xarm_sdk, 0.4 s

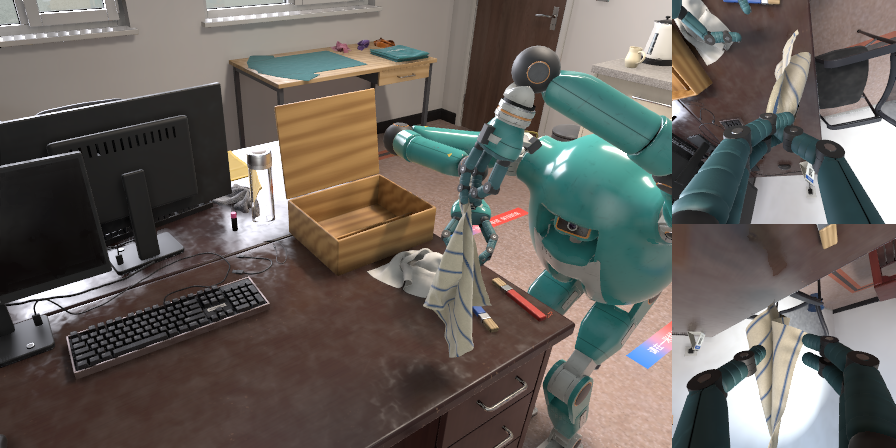R 488 -19 178, 61 62 -50, -71 70 0, 40, tips 0 -29 146, 12 28 147, -12 28 147. L 603 61 389, 27 -13 -95, 30 95 -4, 0, tips 0 -4 142, 12 2 144, -12 -4 147. Base. Camera 1256 599 810, -48 -72 -51, -83 55 1
right.set_servo_cartesian([488.2, -19.5, 178.3, -179.9, 60.2, -134.4])
right.set_gripper_position(267)
right.move_thumb(0.0, -28.9, 145.5)
right.move_index(11.5, 27.9, 146.9)
right.move_middle(-11.5, 27.8, 146.6)
left.set_servo_cartesian([603.4, 61.3, 388.9, -177.5, 17.3, 163.2])
left.set_gripper_position(0)
left.move_thumb(0.0, -4.4, 142.3)
left.move_index(11.5, 2.4, 144.2)
left.move_middle(-11.5, -3.7, 146.7)
base.move(0.0, 0.0, 0.0)

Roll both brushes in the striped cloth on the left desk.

right.set_servo_cartesian([491.7, -12.2, 176.7, -179.9, 60.6, -140.0])
right.set_gripper_position(275)
right.move_thumb(0.0, -29.9, 145.5)
right.move_index(11.5, 28.9, 146.9)
right.move_middle(-11.5, 28.0, 146.6)
left.set_servo_cartesian([614.1, 58.9, 388.7, -174.8, 16.7, 172.9])
left.move_thumb(0.0, -25.4, 127.3)
left.move_index(11.5, 18.4, 134.2)
left.move_middle(-11.5, 18.5, 133.4)
